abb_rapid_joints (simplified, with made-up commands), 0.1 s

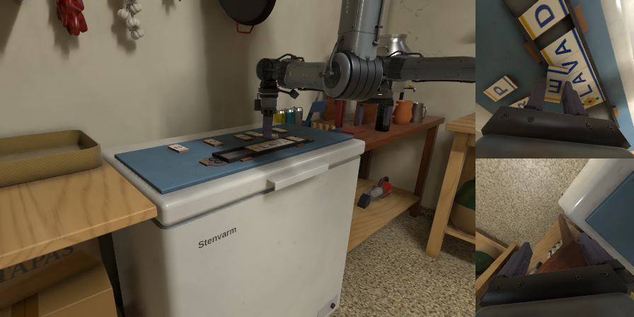R joints 14 -7 -29 80 6 -96 24, 463 -15 64, 0 0 -100, 0 100 0, 94. L joints -12 1 18 108 34 -98 37, 316 408 51, -1 1 -100, -100 3 1, 34. Torso joints 594. Base. Camera -629 492 271, 95 2 -31, 2 -100 0
T_ROB_R: MoveAbsJ [13.7,-7.1,-29.3,80.2,6.0,-95.6,24.1], v10, fine, tool0;
T_ROB_R: g_MoveTo 94.0;
T_ROB_L: MoveAbsJ [-12.4,1.0,18.0,107.7,33.7,-97.7,37.2], v10, fine, tool0;
T_ROB_L: g_MoveTo 34.2;
Set_torso [594.3];
Set_base [0.0,0.0,0.0];

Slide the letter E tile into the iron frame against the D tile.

T_ROB_R: MoveAbsJ [13.6,-7.1,-29.3,80.3,6.0,-95.6,24.1], v10, fine, tool0;
T_ROB_L: MoveAbsJ [-12.1,1.3,11.4,108.1,29.5,-97.5,34.1], v300, fine, tool0;
T_ROB_L: g_MoveTo 30.2;
Set_base [-0.1,-0.1,0.0];
